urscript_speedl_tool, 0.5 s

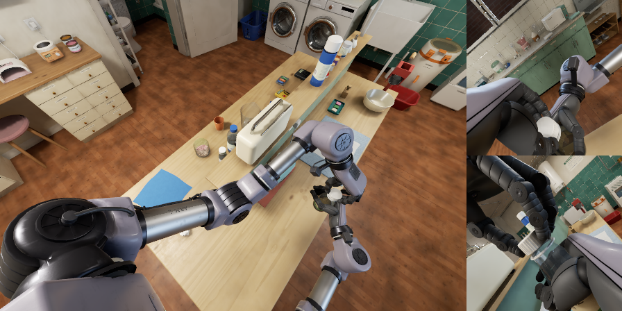R 296 630 229, -67 16 72, 72 -7 69, 0, tips 15 37 121, 21 54 123, 5 43 119, -11 48 120, -32 65 109. L 326 561 189, 3 100 -2, -77 4 63, 29, tips 15 -24 124, 22 -66 126, 5 -68 126, -12 -60 122, -31 -61 109. Base. Camera 921, 0 86 51, 100 0 0

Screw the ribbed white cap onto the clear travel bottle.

speedl(in_tool([0.001, -0.038, -0.007, 0.78, 0.05, -0.13]), a=5) # right
rq_move(255) # right
set_thumb([0.000, 0.000, 0.000]) # right
set_index([0.000, -0.002, 0.000]) # right
set_middle([0.000, 0.000, 0.000]) # right
set_ring([0.000, 0.000, 0.000]) # right
set_little([0.000, 0.000, 0.000]) # right
speedl(in_tool([-0.002, 0.004, 0.000, -0.01, 0.04, 1.16]), a=5) # left
rq_move(219) # left
set_thumb([0.003, -0.008, -0.006]) # left
set_index([0.000, 0.006, -0.004]) # left
set_middle([0.000, 0.004, -0.002]) # left
set_ring([0.000, 0.000, 0.000]) # left
set_little([0.000, 0.000, 0.000]) # left
set_base([0.000, 0.000, 0.000])
